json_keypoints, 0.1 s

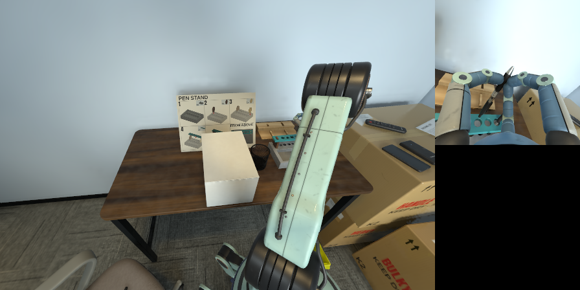R 36 -656 975, 42 -90 10, -91 -42 0, 5, tips 0 -16 132, 6 5 133, -6 5 132. Base. Head -58 42. Camera 32 139 1384, 40 -63 -67, -85 -53 0
{"arm": {"points": [-14.2, -547.7, 963.1, 47.3, -650.8, 974.8, 24.4, -661.4, 974.9], "thumb": [0.0, -16.0, 132.3], "index": [5.7, 5.1, 132.7], "middle": [-6.2, 5.1, 132.2]}, "base": [0.0, 0.0, 0.000], "head": [-1.010, 0.732]}

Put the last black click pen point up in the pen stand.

{"arm": {"points": [-15.0, -544.7, 957.6, 44.2, -648.8, 969.8, 26.0, -657.2, 970.1], "thumb": [0.0, -10.2, 129.1], "index": [-0.4, -0.5, 127.0], "middle": [0.0, 0.4, 126.7]}, "base": [0.1, -0.1, 0.000]}
